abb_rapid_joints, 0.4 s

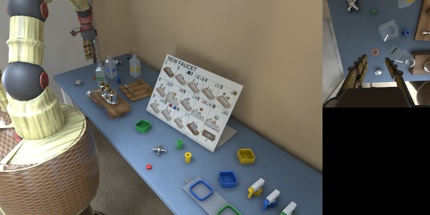R joints -49 37 25 65 0 53 51, 501 533 135, 0 -1 -100, -3 -100 1, 57. Torso joints 280. Base. Camera -101 -818 809, 52 62 -59, 77 -64 0
MoveAbsJ [-48.6,37.2,25.1,65.2,-0.4,52.8,50.7], vmax, fine, tool0;
g_MoveTo 56.8;
Set_torso [280.3];
Set_base [0.0,0.0,0.0];

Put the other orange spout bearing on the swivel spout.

MoveAbsJ [-48.7,43.3,27.2,62.9,-0.4,46.3,50.9], vmax, fine, tool0;
